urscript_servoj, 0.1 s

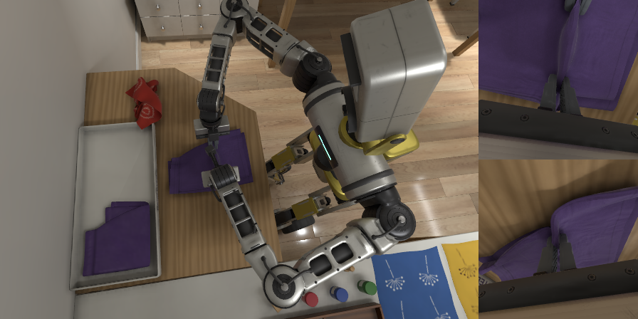R joints 92 65 -104 125 -89 64 -24, 360 -190 829, 5 29 -96, -99 15 0, 6. L joints 86 12 -95 97 89 -69 -14, 377 -79 829, -5 -29 -96, -99 15 0, 8. Torso joints 327. Base. Camera 457 139 1688, -18 -28 -94, -94 34 8
servoj([1.6119, 1.1422, -1.8122, 2.1818, -1.5588, 1.1190, -0.4144]) # right
rq_move(241) # right
servoj([1.4930, 0.2126, -1.6522, 1.6986, 1.5552, -1.1962, -0.2431]) # left
rq_move(237) # left
set_torso([0.327])
set_base([0.000, 0.000, 0.0000])

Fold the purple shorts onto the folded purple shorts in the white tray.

servoj([1.6514, 1.1513, -1.7759, 2.1923, -1.5064, 1.1698, -0.4147]) # right
rq_move(246) # right
servoj([1.5253, 0.2156, -1.6180, 1.7091, 1.5883, -1.2319, -0.2372]) # left
rq_move(238) # left
set_base([0.000, 0.000, 0.0003])
